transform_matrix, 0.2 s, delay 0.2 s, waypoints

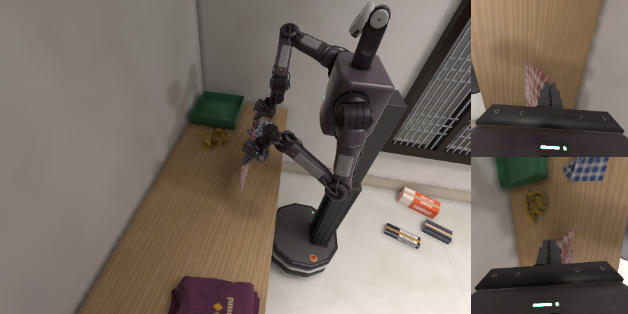R 445 -144 335, 47 -17 -87, -88 -5 -47, 3. L 444 207 335, 47 0 -88, 88 0 47, 2. Base. Camera 339 985 1145, 13 -70 -70, -98 -21 2
right matrix: -0.038 -0.883 0.468 0.445 -0.985 -0.046 -0.165 -0.144 0.167 -0.467 -0.868 0.335; gripper: 0.003
left matrix: -0.002 0.883 0.469 0.444 1.000 0.002 0.001 0.207 -0.001 0.469 -0.883 0.335; gripper: 0.002
base: 0.000 0.000 0.000

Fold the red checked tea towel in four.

right matrix: -0.039 -0.883 0.468 0.445 -0.986 -0.042 -0.162 -0.145 0.163 -0.468 -0.869 0.336; gripper: 0.000
left matrix: -0.003 0.883 0.469 0.444 1.000 0.002 0.003 0.208 0.001 0.469 -0.883 0.335; gripper: 0.000
